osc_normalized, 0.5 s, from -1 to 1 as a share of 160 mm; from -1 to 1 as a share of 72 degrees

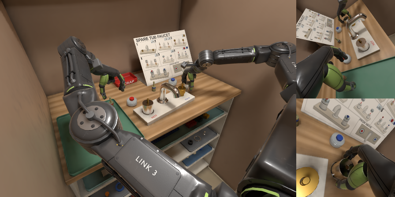R 539 -368 39, -1 0 -100, 88 -47 -1, 66, tips 15 6 124, 24 88 125, 6 88 125, -10 40 66, -21 39 59. L 608 87 161, -1 -1 -100, -5 100 -1, 68, tips 15 -5 124, 24 -88 126, 6 -89 125, -10 -40 66, -21 -39 59. Base. Camera 111 354 505, 60 -56 -57, -69 -72 -1

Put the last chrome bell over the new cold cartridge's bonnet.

[0.000, 0.000, 0.000, 0.000, 0.000, 0.000, 0.35, -0.001, 0.079, 0.000, 0.000, -0.087, 0.001, 0.000, -0.086, 0.001, 0.000, 0.000, 0.000, 0.000, 0.000, 0.000, 0.000, 0.000, 0.000, 0.000, 0.000, 0.000, -0.43, 0.000, 0.000, 0.000, 0.000, 0.000, 0.000, 0.000, 0.000, 0.000, 0.000, 0.000, 0.000, 0.000, 0.000, 0.000, 0.000, 0.000, 0.000]
